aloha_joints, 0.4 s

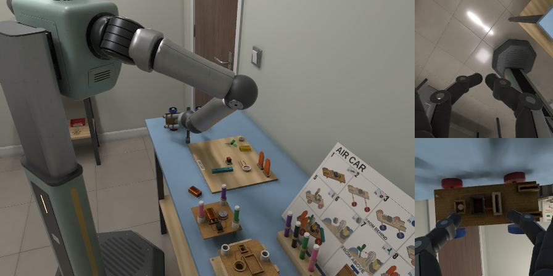R joints 56 59 -119 116 28 -16 -35, 470 -115 77, 63 61 -48, -69 72 1, 61, tips 0 -40 145, 23 98 133, 0 38 147, -23 102 129. L joints 2 133 3 126 -66 37 -136, 376 413 397, 0 0 -100, 0 -100 0, 3, tips 0 11 145, 23 -101 131, 0 -9 146, -23 -101 131. Torso joints 834. Base. Camera -479 -930 743, 69 51 -52, 60 -80 2
[0.041, 2.318, 0.054, 2.194, -1.144, 0.641, -2.369, 0.02, 0.000, 0.011, 0.145, 0.023, -0.101, 0.131, 0.000, -0.009, 0.146, -0.023, -0.101, 0.131, 0.982, 1.038, -2.082, 2.029, 0.481, -0.285, -0.603, 0.48, 0.000, -0.040, 0.145, 0.023, 0.098, 0.133, 0.000, 0.038, 0.147, -0.023, 0.102, 0.129, 0.834, 0.000, 0.000, 0.000]

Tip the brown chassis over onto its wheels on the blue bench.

[0.042, 2.318, 0.053, 2.195, -1.144, 0.641, -2.369, 0.03, 0.000, 0.011, 0.145, 0.023, -0.103, 0.129, 0.000, -0.010, 0.147, -0.023, -0.103, 0.129, 0.974, 1.030, -2.082, 2.020, 0.490, -0.280, -0.606, 0.49, 0.000, -0.040, 0.145, 0.023, 0.102, 0.129, 0.000, 0.039, 0.147, -0.023, 0.102, 0.129, 0.834, 0.000, 0.000, 0.000]
